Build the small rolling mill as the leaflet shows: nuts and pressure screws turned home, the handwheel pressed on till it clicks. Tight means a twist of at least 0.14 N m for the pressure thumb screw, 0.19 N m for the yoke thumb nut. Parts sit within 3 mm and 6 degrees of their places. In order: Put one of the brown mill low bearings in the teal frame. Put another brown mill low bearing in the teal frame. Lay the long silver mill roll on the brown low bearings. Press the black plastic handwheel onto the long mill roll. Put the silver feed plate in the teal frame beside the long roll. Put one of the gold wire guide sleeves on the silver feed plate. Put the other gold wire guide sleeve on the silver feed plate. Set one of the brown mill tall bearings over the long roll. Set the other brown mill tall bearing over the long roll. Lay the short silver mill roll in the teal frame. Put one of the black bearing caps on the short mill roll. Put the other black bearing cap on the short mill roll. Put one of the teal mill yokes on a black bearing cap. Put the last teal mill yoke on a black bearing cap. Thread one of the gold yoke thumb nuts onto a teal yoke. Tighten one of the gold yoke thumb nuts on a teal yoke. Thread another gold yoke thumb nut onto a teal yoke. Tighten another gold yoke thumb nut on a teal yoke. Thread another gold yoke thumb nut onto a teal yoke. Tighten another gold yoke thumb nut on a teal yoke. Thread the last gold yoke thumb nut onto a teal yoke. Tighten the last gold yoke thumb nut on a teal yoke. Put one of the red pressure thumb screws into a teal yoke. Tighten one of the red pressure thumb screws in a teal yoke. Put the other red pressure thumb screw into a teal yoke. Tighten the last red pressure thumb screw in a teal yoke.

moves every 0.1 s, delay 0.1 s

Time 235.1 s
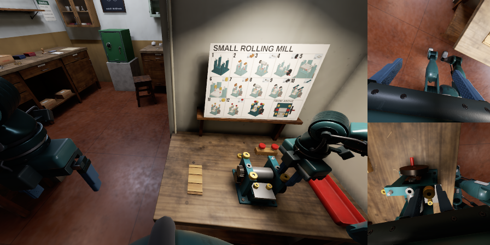C539 R580607310500600500521500402032e631544256 L436577286500600500599499513110e373513246

R500500500500441500500
R500500500500442500500
R500500500500441500500
R500500500500441500500
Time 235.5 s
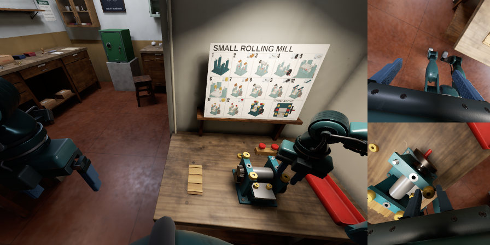C539 R580607310500600500587500450032e631544256 L436577286500600500599499513110e373513246

R500500500500442500500
R500500500500442500500
R500500500500442501500
R500500500500442501500
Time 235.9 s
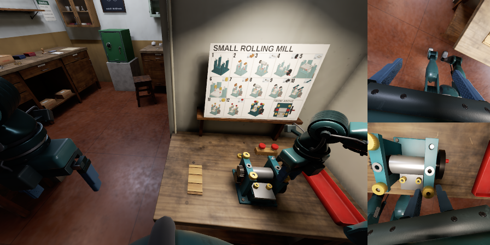C539 R580607310501600500595500533032e631544256 L436577286500600500599499513110e373513246

R500499500500442500500
R500500500500441500500
R500500500500442500500
R500500500500442500500
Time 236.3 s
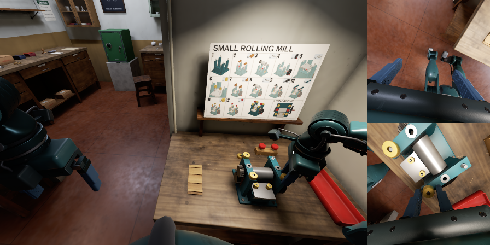C539 R580607310500600500538500592032e631544256 L436577286501600500599499513110e373513246

R500500500500442500500
R500500500500442501500
R500500500500442501500
R500500500500442500500
